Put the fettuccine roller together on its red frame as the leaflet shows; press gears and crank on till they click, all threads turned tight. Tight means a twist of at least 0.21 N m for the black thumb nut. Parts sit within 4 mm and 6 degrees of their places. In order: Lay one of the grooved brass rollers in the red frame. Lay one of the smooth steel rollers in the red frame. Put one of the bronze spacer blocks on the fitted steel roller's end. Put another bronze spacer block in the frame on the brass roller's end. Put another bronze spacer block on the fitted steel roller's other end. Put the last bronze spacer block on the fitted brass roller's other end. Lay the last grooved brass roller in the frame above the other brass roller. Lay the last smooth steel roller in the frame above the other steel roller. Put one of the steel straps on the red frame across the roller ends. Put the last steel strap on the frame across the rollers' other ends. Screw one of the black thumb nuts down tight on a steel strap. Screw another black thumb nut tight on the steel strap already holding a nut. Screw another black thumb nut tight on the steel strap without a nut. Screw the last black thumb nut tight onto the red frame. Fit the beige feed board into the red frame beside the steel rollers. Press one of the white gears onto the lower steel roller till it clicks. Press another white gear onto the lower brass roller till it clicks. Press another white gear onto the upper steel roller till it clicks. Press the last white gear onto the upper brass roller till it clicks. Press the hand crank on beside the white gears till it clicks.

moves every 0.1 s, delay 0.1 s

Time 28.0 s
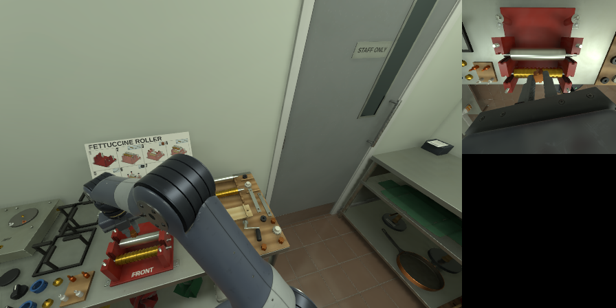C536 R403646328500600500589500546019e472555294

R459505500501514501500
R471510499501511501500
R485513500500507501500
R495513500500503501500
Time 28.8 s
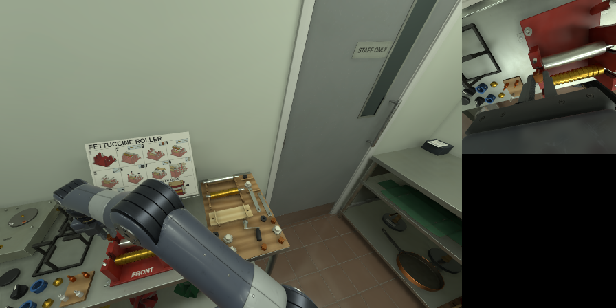C536 R386652328500600500596500527019e461567296

R501499500
R501501500500500501500
R501503500
R501504500
R501504500
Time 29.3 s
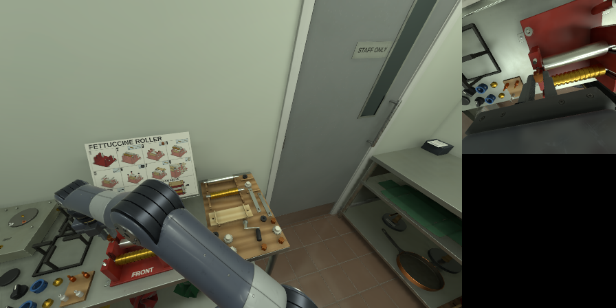C536 R386654328499600500596501527019e461568296

R501504500
R501505500
R501506500
R501499500
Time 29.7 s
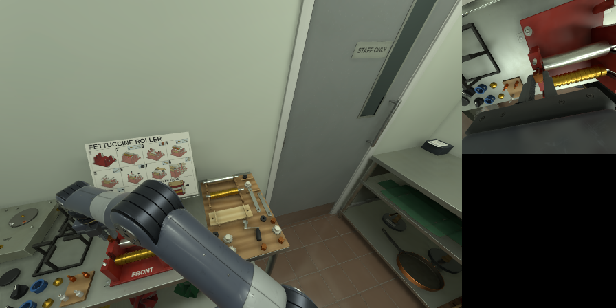C536 R386654328498600500596501526019e460568297

hold
hold
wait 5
R502498500501500501500
R502499500
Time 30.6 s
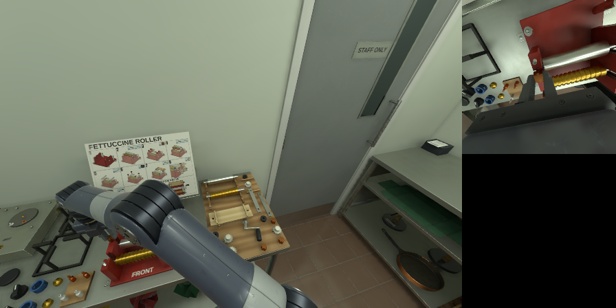C536 R386654328498600501596501527019e461567296

R502501499501500500500
R501503499
R501504499
R501504499
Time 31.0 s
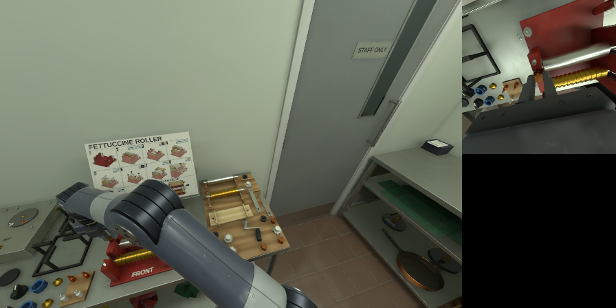C536 R386656328498600502596501527019e461567296

R501503499
R501503499
R501503499
hold
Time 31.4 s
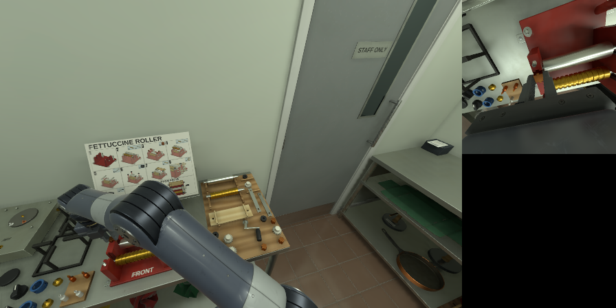C536 R386657328498600502596501527019e460568296

R502500499
hold
hold
R501499499500500500510
R501499499500500500509
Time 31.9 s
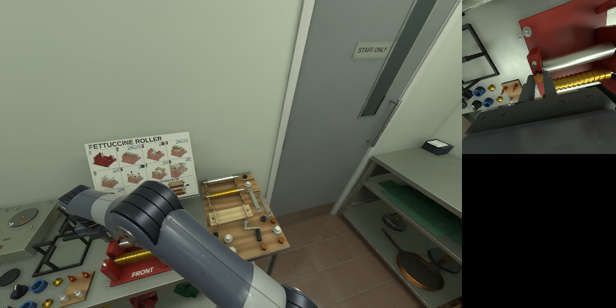C536 R386658328498600502596501526019e460568296

hold
R501498500
R502492501
R505486501500502500500
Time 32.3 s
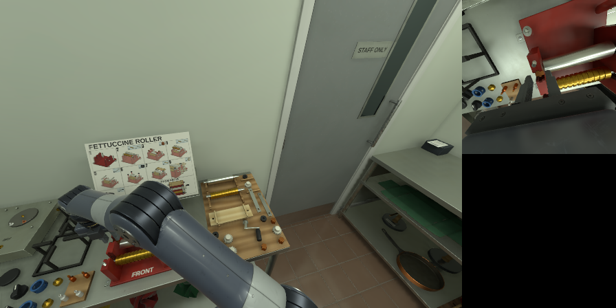C536 R386657328498600502596501527028e461568296

R514485502500505500500
R525489504500509500500
R539492508500513500500
R550495511500517500500
